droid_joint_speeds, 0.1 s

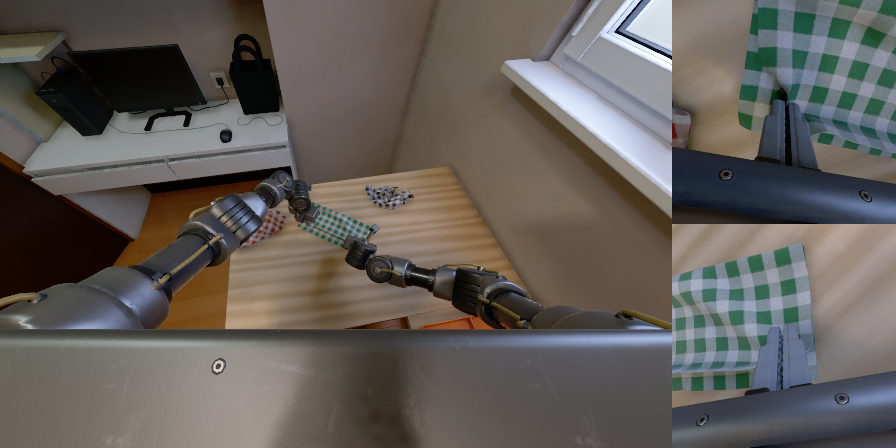R joints 30 15 -82 79 19 -68 86, 527 -94 30, 62 -10 -78, -35 -92 -16, 2. L joints 52 -2 -50 20 -48 -41 52, 621 116 28, 12 -5 -99, -44 -90 -1, 2. Torso joints 914. Base. Head 0 58. Camera 119 -1 815, 53 0 -85, 0 -100 0

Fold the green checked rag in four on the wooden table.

[-0.01, -0.02, -0.17, -0.01, 0.17, 0.00, 0.02, 0.89, -0.11, 0.10, -0.10, 0.27, -0.05, -0.06, 0.18, 0.89, 0.000, 0.000, 0.000, 0.00, 0.00, 0.00]
